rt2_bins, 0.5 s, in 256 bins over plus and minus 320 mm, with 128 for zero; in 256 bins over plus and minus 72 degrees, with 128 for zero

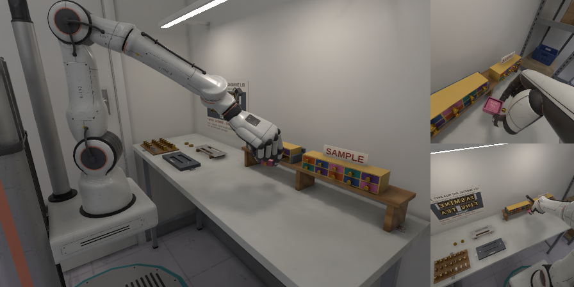R 534 -245 116, 34 12 -93, 31 -95 -1, 20, tips 22 38 176, 22 94 178, 9 64 89, -14 61 79, -31 60 72. Base. Camera -42 -792 405, 53 80 -28, 82 -57 -4

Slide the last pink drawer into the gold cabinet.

0 137 126 128 128 127 93 246 128 128 128 128 128 128 128 128 128 128 128 128 128 128 128 128 128 128
